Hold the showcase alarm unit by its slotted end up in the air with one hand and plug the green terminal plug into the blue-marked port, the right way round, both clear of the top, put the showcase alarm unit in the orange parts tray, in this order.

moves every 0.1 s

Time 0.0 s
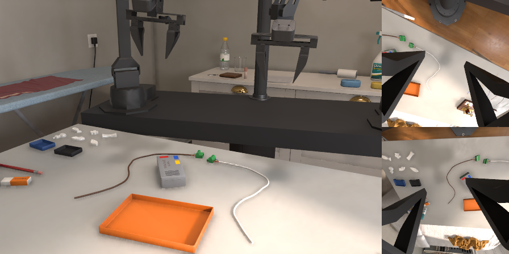C519 R476528478499600502596501472066 L555542457502600501596498471066

R500493500498500499500 L499490500499500503472
R501496495 L493494500500498504500
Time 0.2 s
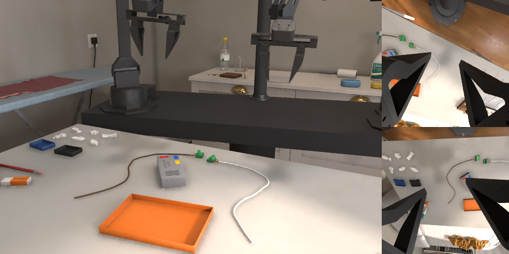C519 R476528478499600502596501472066 L555542457502600501596498471039

R502500487497498499500 L484500501500495505500
R504509474497496499500 L471510499502487509500
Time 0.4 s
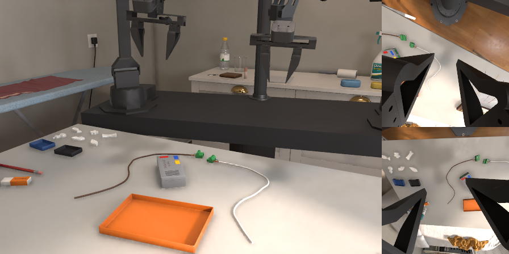C519 R476529477500600502596501473066 L553543457501600501597499474038

R507520459496494499500 L458521496504477513500
R508529449496493499500 L451529496508468516500
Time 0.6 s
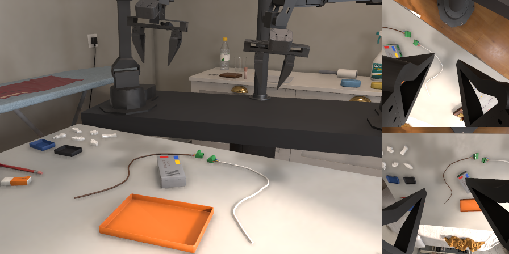C519 R477533471500600501597501477066 L547548457495600503599505487038

R509535444496491499500 L451533496511462517500
R510538443497489499500 L454533496514458517500
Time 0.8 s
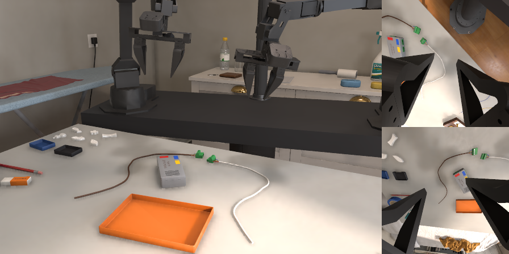C519 R479540463500600501598500482066 L539554457486599507599513509038

R510539442497487499500 L457530496516457517500
R510540443497486499500 L461530498519458516500
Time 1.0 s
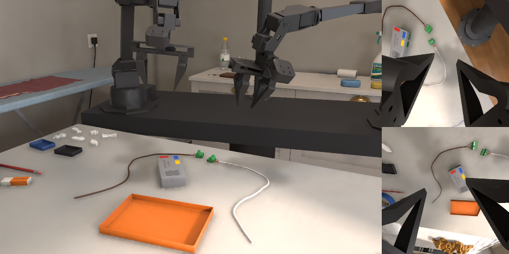C519 R481548455500600501599500490066 L533560456475596511592520533038

R511541445496485499500 L463529498522458515500
R511542447496484499500 L465528497524459515500
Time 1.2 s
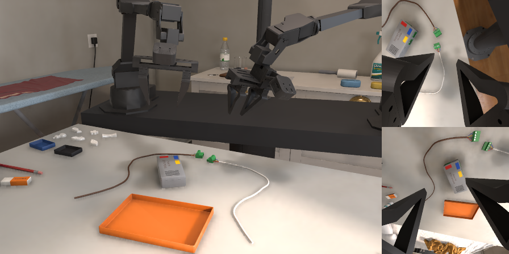C519 R483555447500600501600500498066 L527566457465592516581521555038

R510543450496484499500 L467528496526459514500
R508544453496485499500 L468530495527461513500
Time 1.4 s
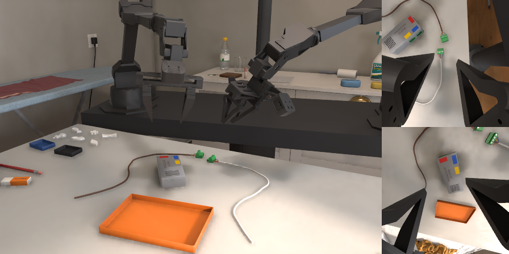C519 R485564440500600500600500508066 L522571456455587520565517574038

R506544456496487499500 L469532496529464511500
R504538463496491499500 L471530497524472510500
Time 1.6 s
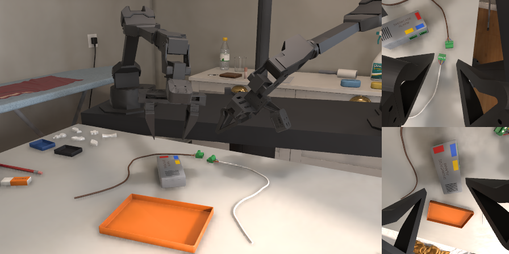C519 R486572434500600500599500515066 L518577456447581523550508587038

R503528471 L473522499515483508500
R502514479 L479511500507491506500
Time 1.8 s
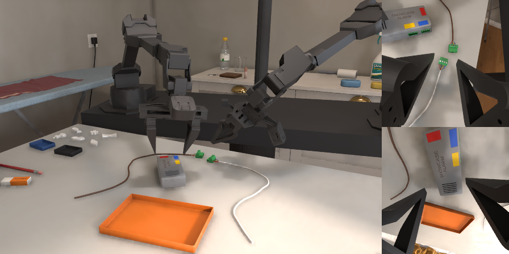C519 R487579431500600500598500517066 L515583456442578525541502591038

R501502486497499499500
hold
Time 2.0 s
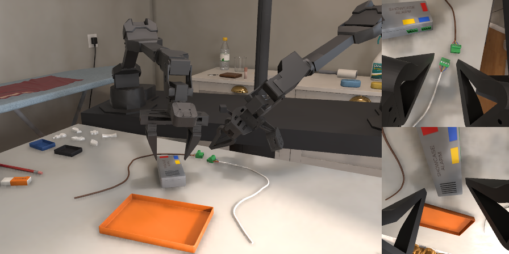C519 R487581430500600500598500518066 L514585456441577525540501592038

L490487501
hold
